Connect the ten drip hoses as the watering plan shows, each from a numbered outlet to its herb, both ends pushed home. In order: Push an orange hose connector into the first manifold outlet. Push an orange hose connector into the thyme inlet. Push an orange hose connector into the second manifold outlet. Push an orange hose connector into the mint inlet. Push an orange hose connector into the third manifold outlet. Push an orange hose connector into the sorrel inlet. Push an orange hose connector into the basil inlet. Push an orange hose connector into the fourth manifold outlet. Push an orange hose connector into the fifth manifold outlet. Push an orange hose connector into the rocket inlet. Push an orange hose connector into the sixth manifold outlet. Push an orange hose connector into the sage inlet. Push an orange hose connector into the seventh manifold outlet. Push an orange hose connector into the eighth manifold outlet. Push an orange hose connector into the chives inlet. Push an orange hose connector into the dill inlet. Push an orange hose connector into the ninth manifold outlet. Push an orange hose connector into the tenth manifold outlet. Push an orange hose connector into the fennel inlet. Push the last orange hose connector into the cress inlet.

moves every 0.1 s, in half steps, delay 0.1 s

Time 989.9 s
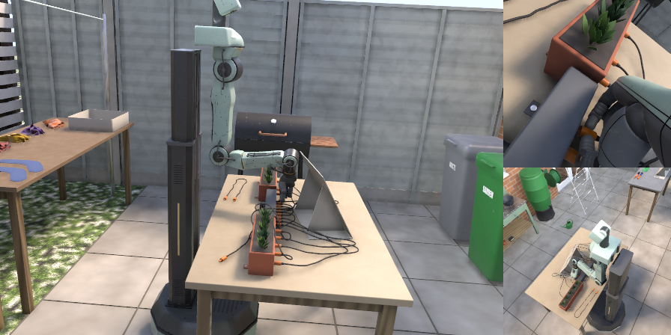C517 R550693733494596473510527596002t521540628i525568630m508554576r487551567e473635740

hold
hold
hold
hold
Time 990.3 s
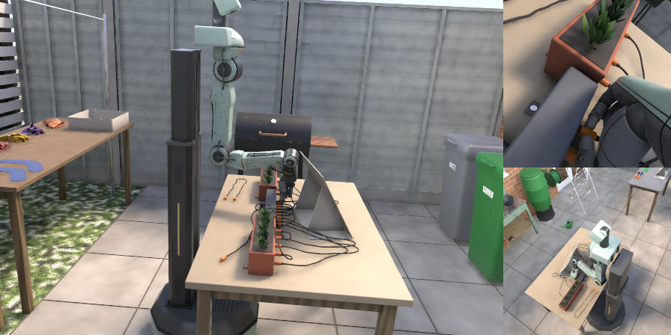C517 R550693733494596473510527596002t521540629i525568630m508554576r487551567e473635740

hold
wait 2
R500498500500506498500
R506498499500510496500
R508496499500512496500
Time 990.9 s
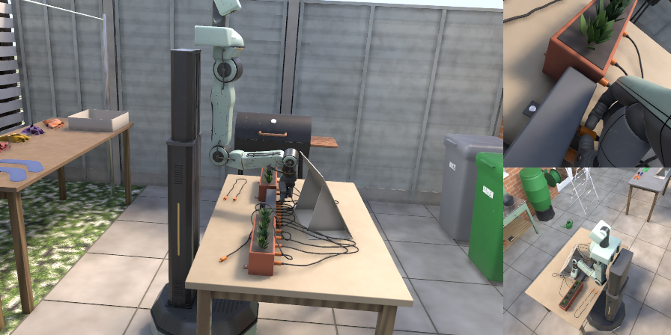C517 R551692733494596473513527595002t522540629i525568630m508554576r487551567e472635740

R510496501500512496500
R508498501500508498500
R502500500
hold
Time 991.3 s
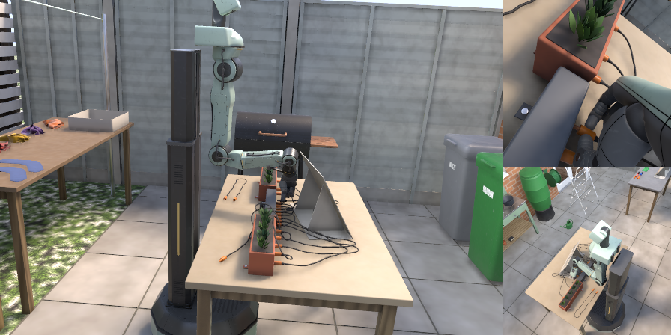C517 R552692733494596473520527594002t523540629i525568630m508554576r487551567e472635740

R500500500500500498500
hold
hold
hold
R500498500500488504500
